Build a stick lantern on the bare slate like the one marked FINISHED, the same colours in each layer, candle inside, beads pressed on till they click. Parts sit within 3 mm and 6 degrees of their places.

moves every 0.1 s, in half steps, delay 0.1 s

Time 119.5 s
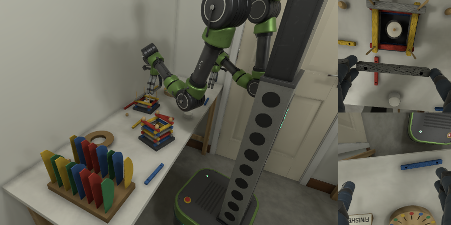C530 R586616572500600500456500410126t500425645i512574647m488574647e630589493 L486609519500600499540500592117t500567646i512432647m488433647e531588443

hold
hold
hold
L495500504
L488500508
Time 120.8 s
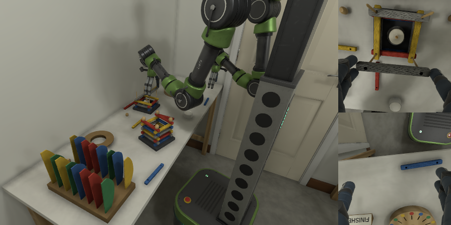C530 R586616572500600501456501410126t500425645i512574647m488574647e630589493 L483612520500600499539501592117t500567646i512432647m488433647e529587444

L502566499
L502568499
L501556497
L501538497
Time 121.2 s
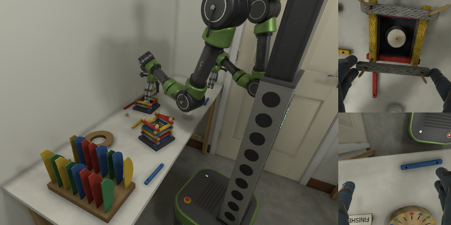C530 R586616572500600500456501410126t500425645i512574647m488574647e630589493 L483621520500600499539501592117t500567646i512432647m488433647e531588442

L501520497
hold
hold
hold
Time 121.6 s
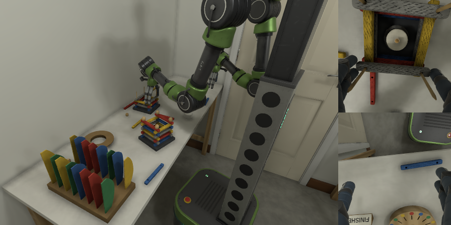C530 R586616572500600500456501410126t500425645i512574647m488574647e630589493 L483626520500600499539501592117t500567646i512432647m488433647e532588441

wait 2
Lt500498501i500502501m500502501
Lt500499500i500501500m500501500
Lt500501500i500499500m500499500
Lt500502500i500498500m500498500
Lt500503500i500496500m500496500
Lt500504500i500496500m500496500
Lt500506500i500497500m500496500
Lt500504500i500498500
hold
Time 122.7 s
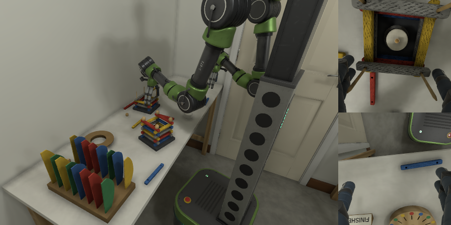C530 R586616572500600500456501410126t500425645i512574647m488574647e630589493 L483626520500600499539501592126t500573645i512427646m488427646e532588441

hold
L500496500
L500474500
L501448496
L499416484502498499500
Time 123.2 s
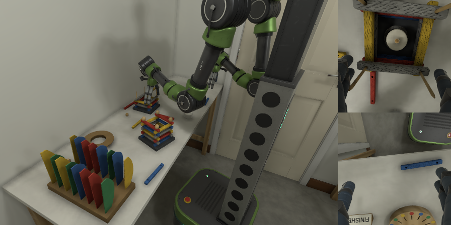C530 R586616572500600500456501410126t500425645i512574647m488574647e630589493 L483623520500600499539501592126t500575645i512426646m488426647e531588442

L496398463500494500500
L488396428500484500500
L483408391500476500500t500495500i500505500m500504500
L480432363500468500500t500488500i500512500m500512500
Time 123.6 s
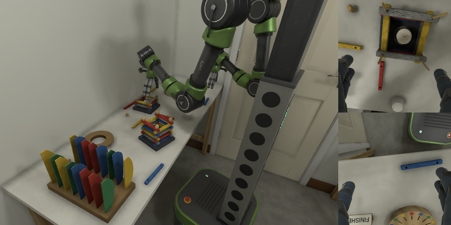C530 R586616572500600500456500410126t500425645i512574647m488574647e630589493 L481609513500600500535500594126t500575645i512426646m488426647e530588441

L480454346500462500500t500488500i500512500m500512500
L481472337498458501500t500489500i500511500m500511500
L484486334497454499500t500489500i500511500m500511500
L488498333497450499500t500489500i500511500m500511500
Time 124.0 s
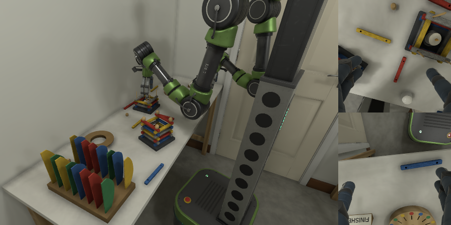C530 R586616572500600500456500410126t500425645i512574647m488574647e630589493 L478602490500600500515500599103t500560646i512441647m488441647e535590432

L492508331498446501500t500489500i500511500m500511500
L496516332498444501500t500489500i500511500m500511500
L500520330498444501500t500489500i500512500m500511500
L505524333498442501500t500489500i500512500m500511500
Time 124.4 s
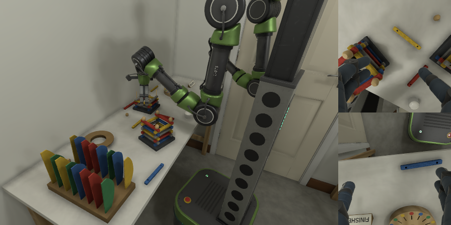C530 R586616572500600500456500410126t500425645i512574647m488574647e630589493 L476603463500600501486500599075t500547646i512454647m488454647e547591424

L510528334498442501500t500488500i500512500m500512500
L516534333498442501500t500488500i500512500m500512500
L521536336497442499500t500488500i500512500m500512500
L527538336497444499500t500498500i500501500m500501500
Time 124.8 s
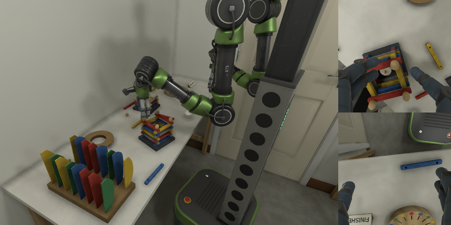C530 R586616572500600500456500410126t500425645i512574647m488574647e630589493 L477607437500600501456499590047t500532646i512469647m488468647e560591423

L533542338497446499500t500496499i500504499m500504499
L540546340498448501500t500496500i500504500m500504500
L543548343496452501500t500495500m500506500
L548554346496454501500t500499500i500501500m500501500
